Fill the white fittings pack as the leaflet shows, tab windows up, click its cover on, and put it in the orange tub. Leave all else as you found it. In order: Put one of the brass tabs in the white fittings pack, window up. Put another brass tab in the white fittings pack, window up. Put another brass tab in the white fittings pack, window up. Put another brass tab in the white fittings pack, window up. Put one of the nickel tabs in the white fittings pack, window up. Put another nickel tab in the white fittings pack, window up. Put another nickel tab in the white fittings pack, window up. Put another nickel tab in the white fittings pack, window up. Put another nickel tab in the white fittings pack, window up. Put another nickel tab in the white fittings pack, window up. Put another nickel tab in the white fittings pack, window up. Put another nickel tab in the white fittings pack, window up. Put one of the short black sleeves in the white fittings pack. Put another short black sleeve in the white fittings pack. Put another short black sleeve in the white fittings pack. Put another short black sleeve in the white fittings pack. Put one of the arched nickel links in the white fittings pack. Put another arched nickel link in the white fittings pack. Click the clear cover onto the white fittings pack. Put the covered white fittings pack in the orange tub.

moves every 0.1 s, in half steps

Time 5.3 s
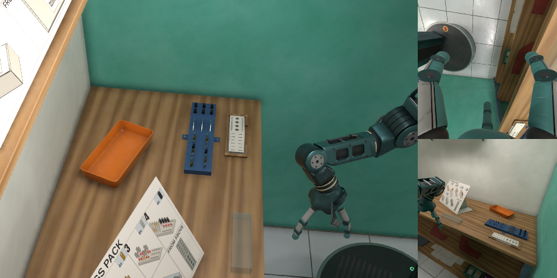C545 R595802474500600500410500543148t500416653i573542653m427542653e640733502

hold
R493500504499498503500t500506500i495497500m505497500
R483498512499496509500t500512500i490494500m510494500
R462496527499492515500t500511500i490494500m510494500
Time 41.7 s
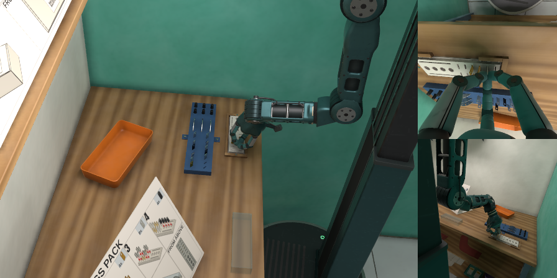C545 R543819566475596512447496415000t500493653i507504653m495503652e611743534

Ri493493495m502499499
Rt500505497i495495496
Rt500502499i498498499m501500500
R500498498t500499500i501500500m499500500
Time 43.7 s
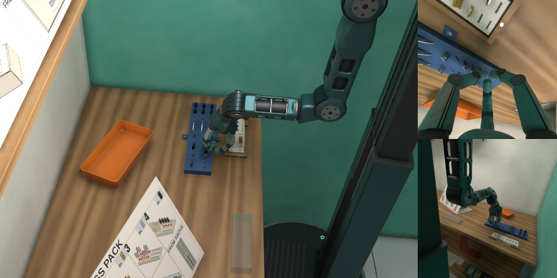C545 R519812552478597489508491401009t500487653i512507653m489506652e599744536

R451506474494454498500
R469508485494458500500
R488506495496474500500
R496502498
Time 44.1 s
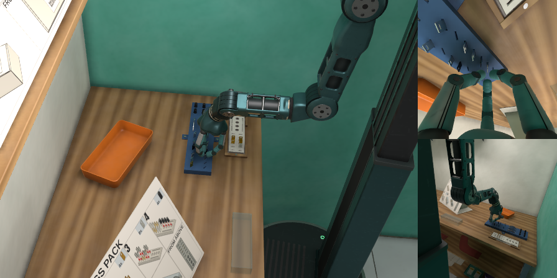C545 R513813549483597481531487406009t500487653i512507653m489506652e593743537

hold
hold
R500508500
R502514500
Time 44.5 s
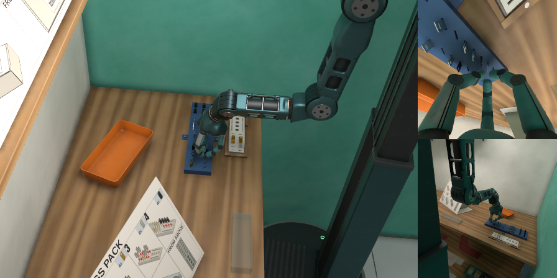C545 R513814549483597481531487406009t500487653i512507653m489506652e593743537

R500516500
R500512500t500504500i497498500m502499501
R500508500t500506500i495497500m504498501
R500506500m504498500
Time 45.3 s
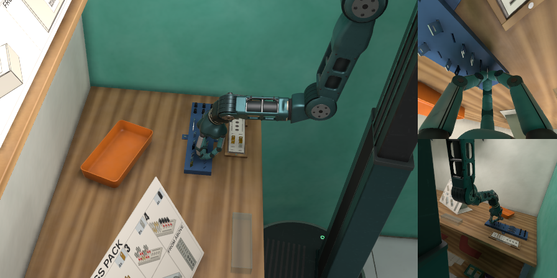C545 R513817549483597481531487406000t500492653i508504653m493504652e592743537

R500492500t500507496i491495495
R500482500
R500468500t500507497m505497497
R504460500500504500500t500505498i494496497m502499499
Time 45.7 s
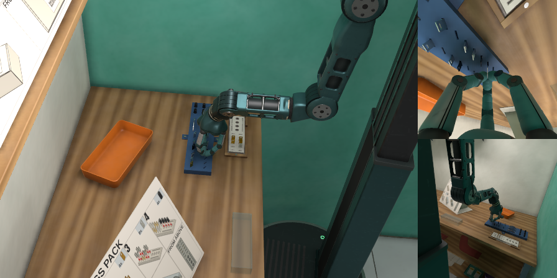C545 R513813549483597481531487406000t500493652i507504652m496503651e593743537

R518464507502526502500
R539476516504548502500
R569486529506560502500t500506497i493495496
R592492538508562502500i492495496m504498498
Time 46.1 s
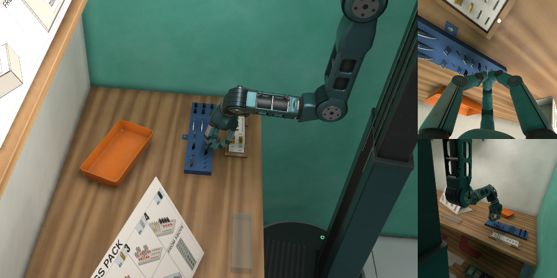C545 R520808552477597489504490401000t500493652i507504653m495503651e600744536

R604498545508562504500t500507497i492494495m505497498
R598506543508562504500t500507496i491494494m505497497
R576514532506560502500i492494495
R549522522506554500500i492494495
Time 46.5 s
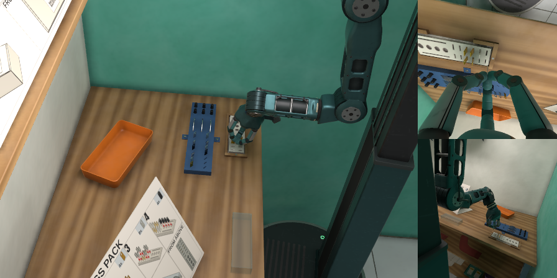C545 R541809561473596507457495410000t500493652i507504652m496503651e613743535

R523532511504534500500t500507497i492494495
R506536502502514500500t500506497i493494496m503498498
R498530498t500505498i495495497m502499499
R500520500i495495497
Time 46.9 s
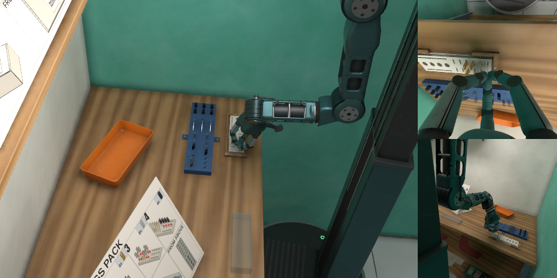C545 R543815562475596511447496415000t500493653i507504653m495503651e612743535

R500510500i494495496
Ri494494496
Ri494494496
Ri494494496
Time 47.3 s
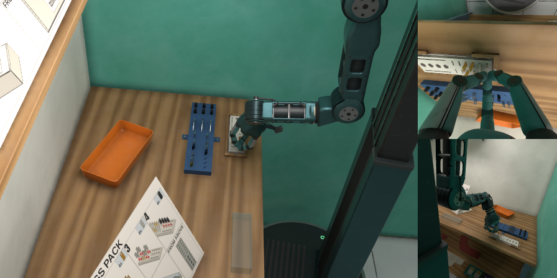C545 R543816562475596511448496415000t500493653i507504653m495503651e612743535

Ri494494496
R500502502i494494496
R500506502i495494496
R500508502t500506497i495494496
R500508500i495494496m502498499
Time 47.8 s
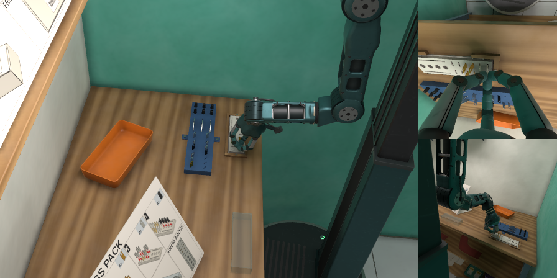C545 R543817562475596511448496415000t500493653i507504653m495503651e611743535

R500508500i494494496m502498499
R500508500i494494496m502498499
Ri494494496
R500502500i494494496
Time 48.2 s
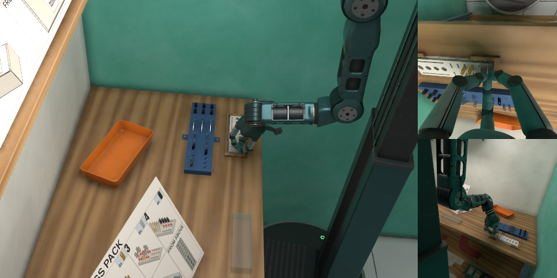C545 R543818562475596511448496415000t500493653i507504653m495503652e611743535

Ri495494496
Ri495494496
Rt500505498i496495497m501499499
Rt500502499i498498499
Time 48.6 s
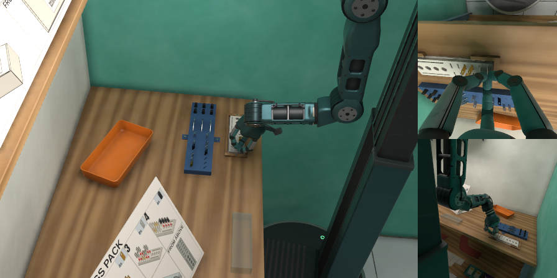C545 R543819562475596511448496415000t500493653i507504652m495503652e611743535

R500498498t500499500i501500500m499500500
Rt500499500m499501500
Rt500498500i501501500m498501500
Rt500498500i502501500m497502500
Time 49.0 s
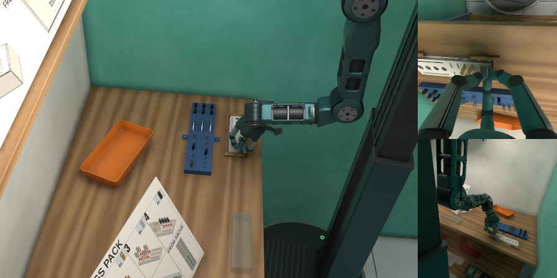C545 R543818562475596511448496415001t500491653i509505653m494504652e611743535

Rt500495499i504502499m496502500
hold
Rt500498500i501500500
R500490500m498501501
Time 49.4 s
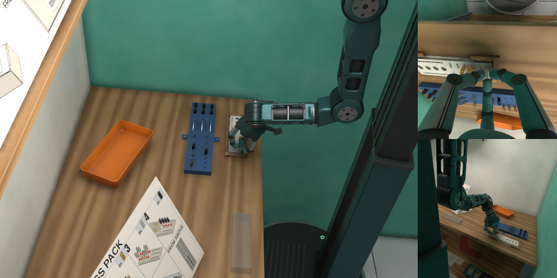C545 R543818562475596511448496415009t500487652i512507652m490506652e611743535

R500478500500498500500
R490472498498486498500
R474472493496468498500
R437478483496452498500
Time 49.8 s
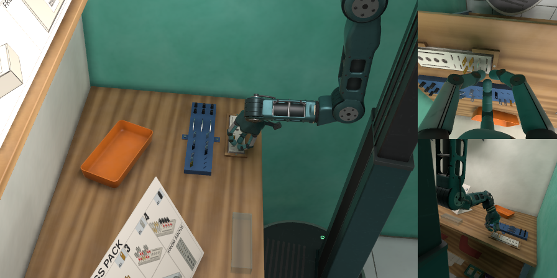C545 R541814562475596509453496412009t500487653i511506653m489506652e612743535

R402486471494444498500
R378494464494444498500
R374500462494446496500
R384502464494448498500
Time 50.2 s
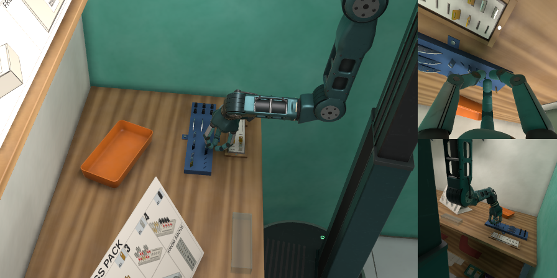C545 R518812554476597493494492401009t500487653i511506653m489506652e596743536

R404504471494452498500
R435506479494456498500
R459506488494458500500
R482506495496472500500
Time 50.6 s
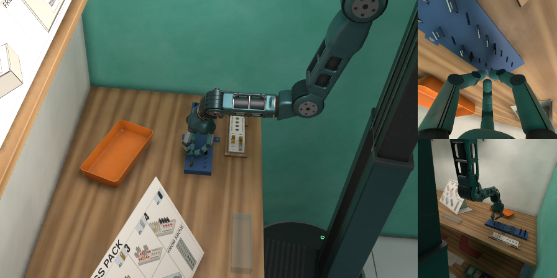C545 R503813549482597482526487404009t500487653i511506653m489506652e583742537

R494502500
hold
hold
R502508500
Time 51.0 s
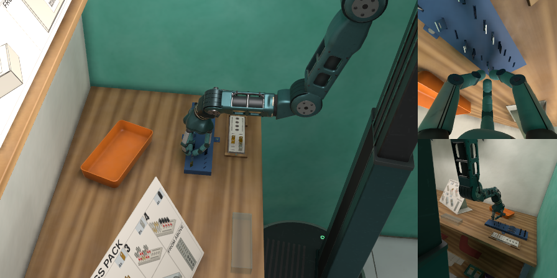C545 R502813549483597481531487406009t500487653i511506653m489506652e582742538

R502516500
R500518500
R498514500t500503500i497498500m502499500
R500508500t500506500i495497500m504498500
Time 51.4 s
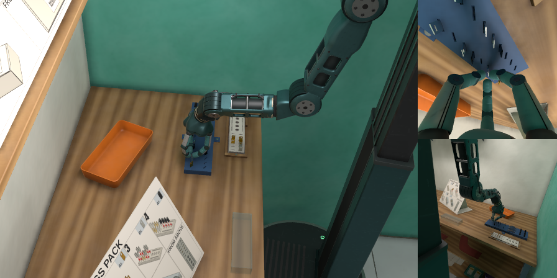C545 R502816549483597481531487406008t500488653i511506653m489506652e581741538

hold
Rt500506500i495497500m504497500
Rt500502499i498499499
R500502500t500505497i494497496m505497497
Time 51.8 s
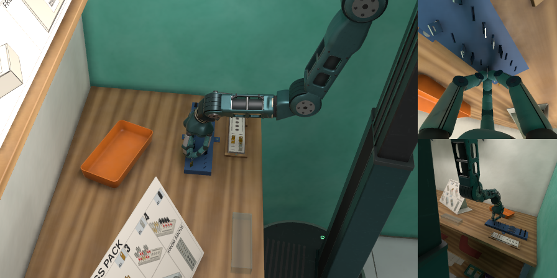C545 R502817549483597481531487406001t500492654i508504654m492504653e581741538

R500500500t500508495i490494493m508495494
R498492500
R500482498m508495495
R502466500500506500500m505497498
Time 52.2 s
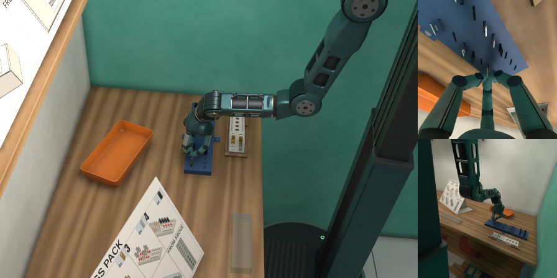C545 R502816549483597481531487406000t500493652i507504653m495503651e582742538

R510458505498514500500t500505497i493496496m502499499
R537462528496534498500
R571476553494552496500t500506497i492495496m503498498
R598488573494556496500t500507497i491494495m504498498
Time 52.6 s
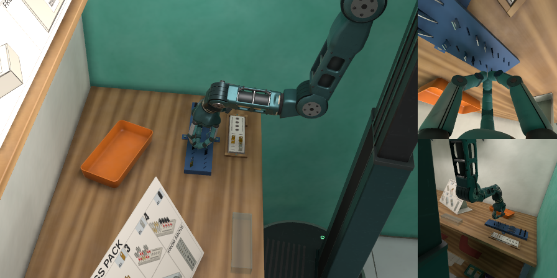C545 R509808554480596483510484402000t500492652i507504653m495503651e588743538

R610494581494550498500m505497497
R614500582496546498500t500508496i491494494
R612504583496548496500i491494494
R600510573494554496500i491494494
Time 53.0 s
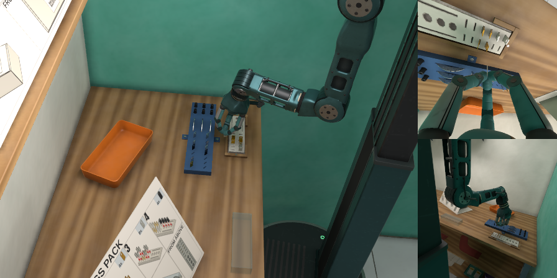C545 R532807571475596486475480405000t500493653i507504653m495503651e602744535

R583518562494558496500
R550532538498544496500
R521540517500522496500i491494495
R502536504i491493495
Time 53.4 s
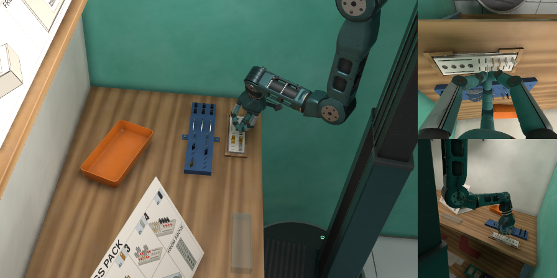C545 R544813580473596491448478417000t500493652i507504652m495503651e604743533

R500524500t500505497i494495496m502499499
R498512500500500500500i494495496
Ri494494496
Rt500506497i493494496
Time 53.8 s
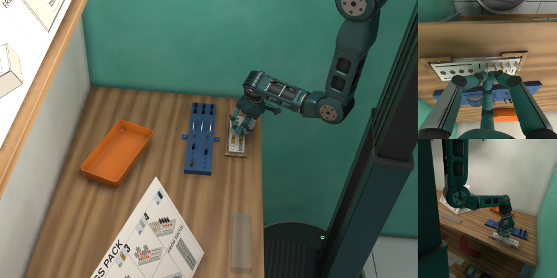C545 R544816580474596491448478418000t500492652i507504653m495503651e603744534

Ri493494496m502499499
Ri493494496
R500502500i493494495
R502504500i493494495
R502506500i493494495
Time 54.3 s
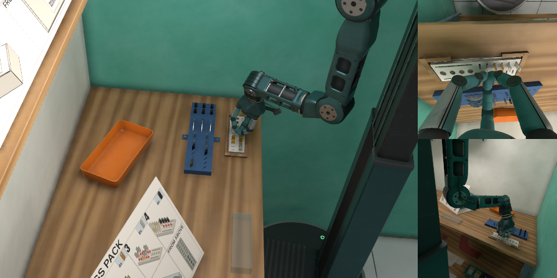C545 R544817580474596491448478418000t500492652i507504653m495503651e603744534

R502508500i494494496
R500508500i494494496
R500508500i494494496m501499499
R500506500i494494496
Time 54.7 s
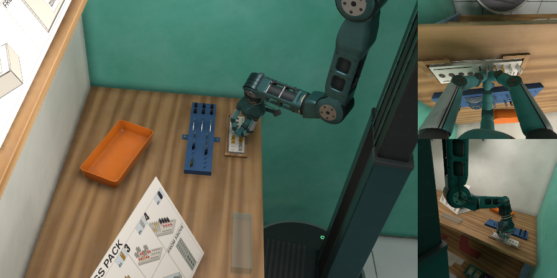C545 R544818580474596491448478418000t500492652i507504653m495503651e603744534

Ri494494496
Ri494494495
Ri493494495
Rt500505498i495495497
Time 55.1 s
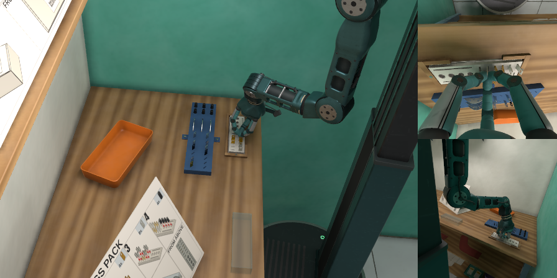C545 R544819580474596491448478418000t500492652i507504652m495503651e603744534

Rt500502499i498498499m501500500
Rt500499500i501500500m499500500
R500498502t500499500m499501500
Rt500498500i501501500m498501500
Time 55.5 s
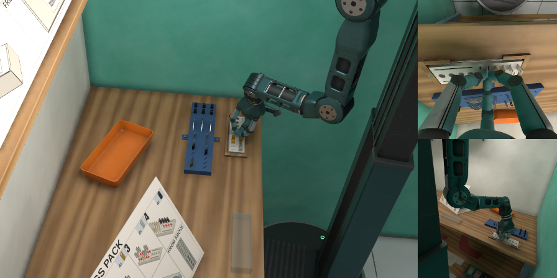C545 R544818580474596491448478418001t500491653i508505653m494504651e603744534

Rt500498500i502501500m497502500
Rt500496500i503502500m497502500
Ri504502500
Rt500499500i503502500
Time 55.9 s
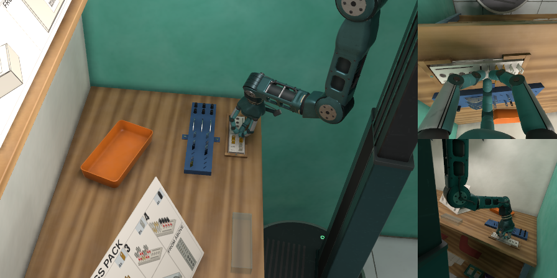C545 R544818580474596491448478418007t500487653i511506652m491505651e602744534

R500492498
R500480498
R494472496502488500500
R486472491504472502500i499500500m499501501
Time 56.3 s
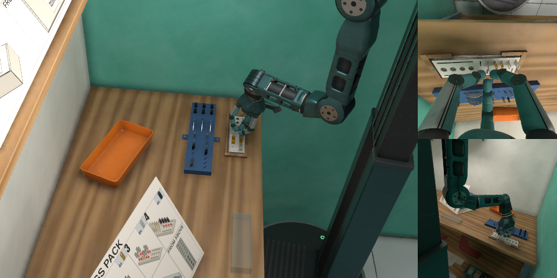C545 R543815580474596491450478416008t500488653i512507653m491505651e603743534

R461478472506456502500t500499500
R432486451506444502500
R409492436506440502500
R400498431506442504500m499501500
